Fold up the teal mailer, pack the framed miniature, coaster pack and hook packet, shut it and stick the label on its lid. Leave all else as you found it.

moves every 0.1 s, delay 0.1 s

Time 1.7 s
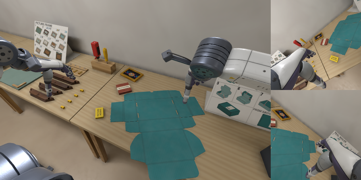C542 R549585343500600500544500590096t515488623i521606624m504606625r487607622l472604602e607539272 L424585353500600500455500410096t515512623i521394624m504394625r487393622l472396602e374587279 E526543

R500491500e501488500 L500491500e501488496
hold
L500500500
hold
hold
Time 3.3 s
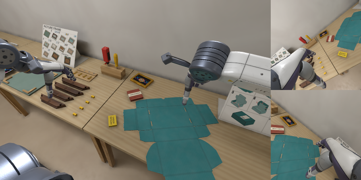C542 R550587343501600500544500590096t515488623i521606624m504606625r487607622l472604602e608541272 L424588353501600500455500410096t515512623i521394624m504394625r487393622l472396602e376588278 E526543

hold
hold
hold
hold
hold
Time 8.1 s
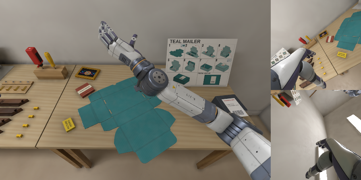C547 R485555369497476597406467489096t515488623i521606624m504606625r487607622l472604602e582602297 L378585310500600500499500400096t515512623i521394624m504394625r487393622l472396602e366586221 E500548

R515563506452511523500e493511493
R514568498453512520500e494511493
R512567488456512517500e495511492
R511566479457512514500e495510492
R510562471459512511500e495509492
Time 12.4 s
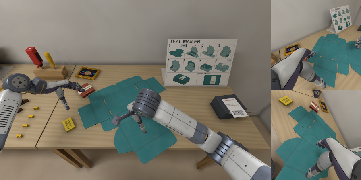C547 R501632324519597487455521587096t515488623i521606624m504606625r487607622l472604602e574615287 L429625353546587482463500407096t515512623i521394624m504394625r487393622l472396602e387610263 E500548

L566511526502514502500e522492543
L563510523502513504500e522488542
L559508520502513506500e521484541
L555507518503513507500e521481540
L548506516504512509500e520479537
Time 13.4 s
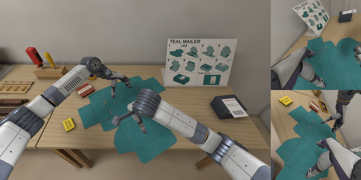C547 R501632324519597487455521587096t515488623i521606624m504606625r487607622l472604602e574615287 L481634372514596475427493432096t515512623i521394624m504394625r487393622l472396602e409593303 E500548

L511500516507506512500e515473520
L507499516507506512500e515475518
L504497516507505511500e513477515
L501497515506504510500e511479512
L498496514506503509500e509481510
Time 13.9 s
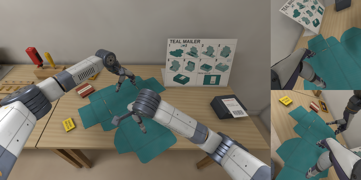C547 R501632324519597487455521587096t515488623i521606624m504606625r487607622l472604602e574615287 L486634381491599486422485439096t515512623i521394624m504394625r487393622l472396602e417580313 E500548

L498496512505502508500e508485507
L498496510504502506500e507487506
L498497508503501504500e504490504
L498498506502501503500e502492502
hold
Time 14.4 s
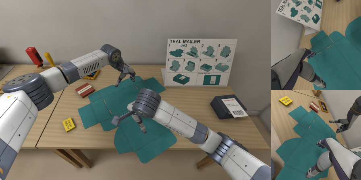C547 R501632324519597487455521587096t515488623i521606624m504606625r487607622l472604602e574615287 L484632387479598495422480441096t515512623i521394624m504394625r487393622l472396602e420572316 E500548

hold
hold
R500511500t500510501i500490501m500489500r500489500l500492504 L500510500t500490501i500510501m500511500r500511500l500508504
R501522500t500512501i500488501m500488500r500488500l500491505 L499521500t500489501i500512501m500512500r500512500l500509505
R501528500t500514501i500487500m500488500r500489500 L499528499501500501500t500487501i500513500m500512500r500512500
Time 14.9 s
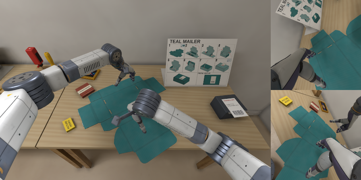C547 R501633324519597487455520587096t515491624i521602625m504603625r488604622l472602603e575616286 L484633388478597496422479441096t515509624i521398625m504397625r488396622l472398603e421572317 E500548

R501528500t500504501i500499500m500499500r500495500l501495502 L499528500t500495501i500501500m500501500l501504502
R501527499t500516501i500493501m500496500r500495500l501495502 L500527500t500484501i500507501m500504500r500505500l501505502
R501526500t500504500i500496500m500498500 L500526500t500496500i500504500m500502500
R501523500t501516499i500489500m500494500 L500523500t501485499i500511500m500506500l500502501
R501521500t500494499i500501499m500497500 L500520500t500505499i500499499m500502500
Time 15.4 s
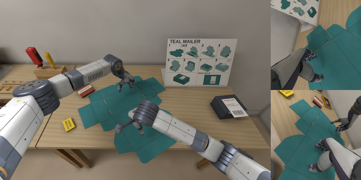C547 R502646324519597486455521587065t515510625i521588626m504592625r488591622l473592608e577619280 L484646388477597496422479441065t515491625i521412626m504408625r488410622l473408608e424579315 E500548

R500517500 L499517500
R500514500i500505500 L500514499i500495500
R500511500 L500511500
R500510500t500499500 L501510500
R501509499499500500500
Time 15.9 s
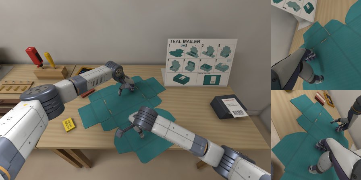C547 R501654325518598488455520587069t515504624i520588625m504589625r488590622l473591608e578621278 L484654388477597497422480441069t515495624i521412626m504410625r488410622l472409608e427583315 E500548

L499509500
Li501497500
Ri502503500 Li502496500
Li502494500
R504508498 L498508497
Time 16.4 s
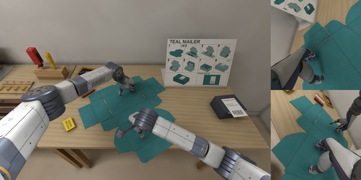C547 R501655325517598489455518588069t515504625i520588625m504589625r488590622l473591608e579621278 L484655389478598498422481441068t515495624i520414625m504410625r488410622l472409608e427583315 E500548

R508508494497499498500 L499508493i502493500
R513508490i502503500 L501508488
R517508487497498498500 L502508484i503495500e492500499
R521508485497498498500i501495501 L502508482e490499498
R523508485i499489502 L501508481497502502500
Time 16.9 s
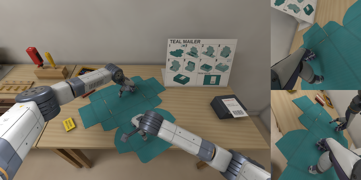C547 R506655321517598490453517587075t515504625i523600624m504589625r488590622l473591608e584621275 L485654385478598498422482440072t515495624i519406625m504410625r488410622l472409608e423583314 E500548

R525508485496498497500i498486503e522494491 L500508479i504502500
R525508486496498497500i498484503e524492491 L498508478i505504501
R526508487496498497500i498482502 L496508479i505507501
R527508487497498497500i498481502 L494508478i504509502
R527508489497497496500i498481501 L493508478i503510502
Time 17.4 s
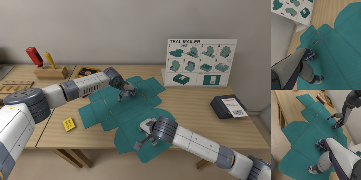C547 R516655315516598490450517585073t515504625i522596625m504589625r488590622l473591608e595618269 L484654376479598498421482441074t515496624i521403624m504410625r488410622l472409608e416583312 E500548

R526508491496497496500i498483500 L492508478i502511501
R524508493496498497500 L491509479498502503500i502512501
R522508495496498497500 L491509481
R517507496i500494500 L492508485i501510501
R511507498i500498501 Li501510501
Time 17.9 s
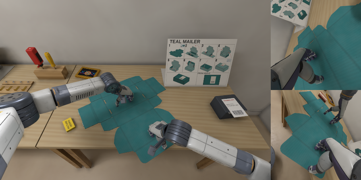C547 R526655312518598490446518582065t515504625i520580625m504589625r488590622l473591608e607612263 L481654367479598499421483442070t515496624i522410625m504410625r488410622l472409608e407584308 E500548

R506507499498500498500i500501501 L496508495
Ri499503501 Li500508500
Ri499504500
R503505500i499506500 L497506498
R503495504498500498500i499508500 L497496496498500501500
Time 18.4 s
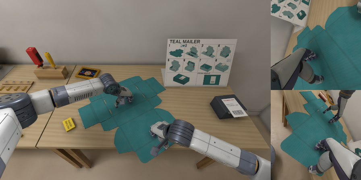C547 R527655312518598490445518582066t515504625i521581625m504589625r488590622l473591608e607611263 L481655366479598499421482442069t515496624i522413625m504410625r488410622l472409608e407584308 E500548

R503485512499499500500i499508500 L497486493499501500500i500505501
R501483529503497504500i500506500 L498483485501502495500i500499500
R499489543506494507500i501502500 L498489474502504491500i499494500
R499496551507493509500 L498496467503504489500i499494500e470502479
R500497556507493511500 L498498467504504488500i499496500
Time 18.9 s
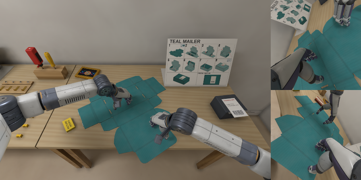C547 R527650324513599495440511579070t515504625i521590626m504589625r488590622l473591608e608609266 L480649358487599501417489445068t515496624i522414626m504410625r488410622l472409608e399583303 E500548

R500499558507493511500 L498499468504504488500
R500499557508493511500 L498499468504504488500
R499499556508492511500 L499499467504504488500
R500498556508492511500 L498500467504505488500
R500498556508493511500 L498499468504505488500
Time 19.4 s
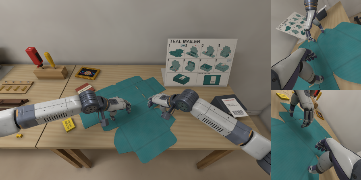C547 R527649353494599508430490570070t515504625i521590626m504589625r488590622l473591608e607605274 L480649341508599508414511451070t515496624i521411626m504410625r488410622l472409608e385585290 E500548

R500499553508494510500 L498499470503504488500
R500500535506496507500 L500500480502502492500
R500500514 L500500492
hold
hold
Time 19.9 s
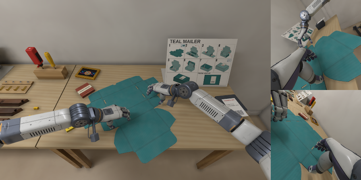C547 R527648371481597516427475563070t515504625i521590626m504589625r488590622l473591608e601604282 L480648331521597512414524455070t515496624i521411626m504410625r488410622l472409608e378586280 E500548

hold
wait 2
R500501499
hold
hold
R499500499
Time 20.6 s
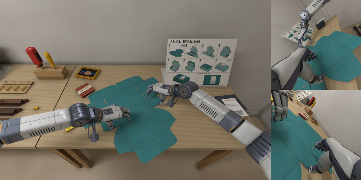C547 R526648370481597516427475563070t515504625i521590626m504589625r488590622l473591608e601604282 L480648331521597512414524455070t515496624i521411626m504410625r488410622l472409608e378586280 E500548

hold
hold
R499510500 L500510500
R498518500 L499518501
R496519499 L500520501
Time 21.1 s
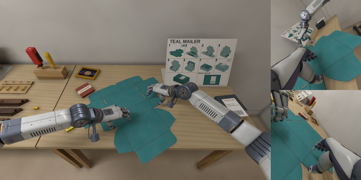C547 R526652370481597516427475563070t515504625i521590626m504589625r488590622l473591608e600605282 L480652332521597512414524456070t515496624i521411626m504410625r488410622l472409608e378587280 E500548

R497512499 L501513502
R496508498 L503508502
R495505498 L504504503
R492506497 L506504505
R490506497t503501500 L507504507
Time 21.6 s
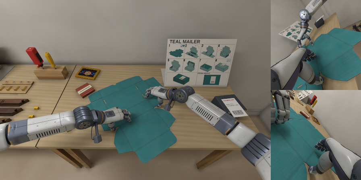C547 R524655370482597516427475563071t512503624i521590626m504589625r488590622l473591608e598607282 L481655333521597512414524455073t515499624i521411626m504410625r488410622l472409608e381589282 E500548

Rt504502500 L505504506t500495501
R496505498t506503501
Rt506503501 Lt499493501
Rt507503501
R499505500 Lt499494500
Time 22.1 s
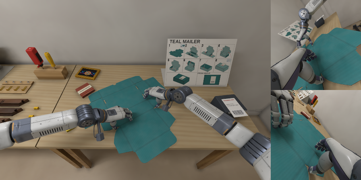C547 R522655369482597516426476563070t513504624i521590626m504589625r488590622l473591608e598607282 L483655335520597511414523455071t515497625i521411626m504410625r488410622l472409608e382590283 E500548

R500505502t507502500 L504504500
R502505504t506502500 L509504497
R504505507 L515504494500499499500t500496500
R505505510 L519504491500498499500
R505505511t499503501 L522504489t504496500
R506505512t497503501 L524504490500498499500t506496501
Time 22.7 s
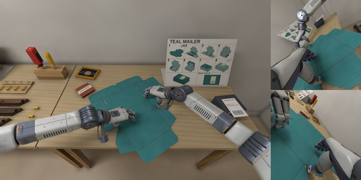C547 R524655372482597516427476564070t521504624i521590626m504589625r488590622l473591608e597606284 L488655332520597512414523454069t511495624i521411626m504410625r488410622l472409608e386596283 E500548

R505505512t496502501 L525503490500498499500t506497501
R504505512t495501500 L526503490500497499500t506497501
R503505511t494501500 L524504491t505498500
R502505510t493501500 L523504492500498499500t504499500
R501505509t493500500 L521504493500498499500
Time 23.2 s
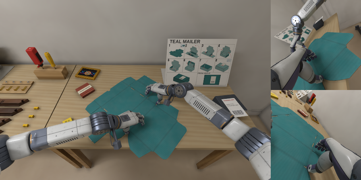C547 R525655377482597515427476564069t519506625i521590626m504589625r488590622l473591608e595605287 L500655327520597513416523452067t515493624i521411626m504410625r488410622l472409608e394605282 E500548

R500505508t492500499 L519503494500498499500
R501505507 L515503495500498499500t503501501
Rt493501499
R501505502 Lt503502501
Lt503501500
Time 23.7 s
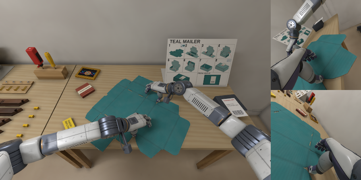C547 R525655380482597516427476564070t515504624i521590626m504589625r488590622l473591608e593605289 L507655325520597513417524450068t515494625i521411626m504410625r488410622l472409608e398609281 E500548

Rt496501500 Lt503502500
L502504499
R500505503 L506504498
R499505505t498501501 L512504497500498499500t504502500e509507499
R497505507 L517504495e514510498
R495505507t499502501 L519505495500497500500e517513497
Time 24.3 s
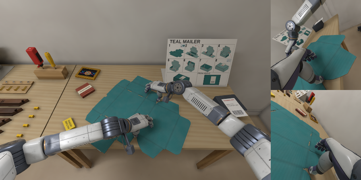C547 R525655381482597516427476564071t513503624i521590626m504589625r488590622l473591608e592605289 L510655324520597514418524449070t514496625i521411626m504410625r488410622l472409608e400610281 E500548

R493505508t499504500 L521505495500497500500
R490506508 L522505495499497499500
R487506507t500507500 L523504496499496499500t505499500
R484505506 L523504497500496499500
R482505505t502508501e488499507 L523504498500496499500
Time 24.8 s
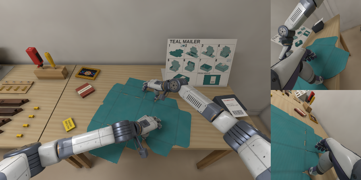C547 R519655385482597515427476564073t512502624i521590626m504589625r488590622l473591608e587604293 L521655321519597514420524444070t515496624i521411626m504410625r488410622l472409608e412618281 E500548

R481505504t503508501e488499507 L521504499500496499500
R481505502e488502505 L518504500500496499500
R483505501t504507501 L515504500500496499500
R489505501 L509504501t505499500
R495505501500500501500 L504504501
